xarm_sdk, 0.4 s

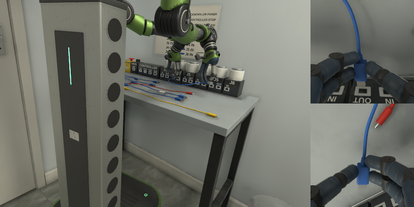R 368 -310 900, 1 1 -100, 63 78 1, 8, tips 0 -13 144, 12 12 146, -12 14 146. L 463 -94 881, 2 -8 -100, 30 95 -7, 8, tips 0 11 144, 12 -12 146, -12 -15 147. Base. Camera -561 -492 1062, 85 42 -32, 46 -88 8
right.set_servo_cartesian([368.4, -310.5, 900.3, 179.5, 0.0, 141.2])
right.set_gripper_position(57)
right.move_thumb(0.0, -12.8, 144.4)
right.move_index(11.5, 12.0, 146.1)
right.move_middle(-11.5, 13.6, 146.4)
left.set_servo_cartesian([463.2, -93.8, 881.1, -175.9, 2.7, 162.8])
left.set_gripper_position(53)
left.move_thumb(0.0, 11.4, 144.4)
left.move_index(11.5, -12.5, 146.5)
left.move_middle(-11.5, -14.7, 147.0)
base.move(0.0, 0.0, 0.0)

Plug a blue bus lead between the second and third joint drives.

right.set_servo_cartesian([368.0, -312.5, 899.5, 180.1, -0.5, 142.0])
right.set_gripper_position(0)
right.move_thumb(0.0, -2.8, 140.4)
right.move_index(11.5, 5.0, 143.1)
right.move_middle(-11.5, 4.6, 143.5)
left.set_servo_cartesian([468.9, -97.7, 867.5, -175.7, 3.0, 161.9])
left.set_gripper_position(0)
left.move_thumb(0.0, -3.7, 137.6)
left.move_index(11.5, -1.1, 142.1)
left.move_middle(-11.5, -0.3, 141.6)
base.move(0.1, 0.0, 0.0)
